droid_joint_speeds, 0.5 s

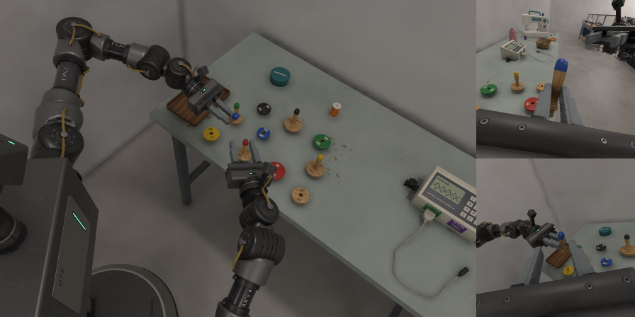R joints 71 -4 -55 76 -39 10 -108, 527 265 311, -8 100 -4, 98 8 -17, 42. L joints 58 95 -68 117 -5 21 -103, 506 409 248, 69 -68 -22, -71 -69 -9, 15. Torso joints 658. Camera 419 -296 1120, 10 54 -84, 99 -10 5

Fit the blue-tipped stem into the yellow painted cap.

[0.04, -0.15, -0.06, -0.23, 0.08, 0.04, -0.10, 0.61, -0.02, -0.12, -0.01, 0.08, 0.23, -0.14, 0.02, 1.00, 0.000]
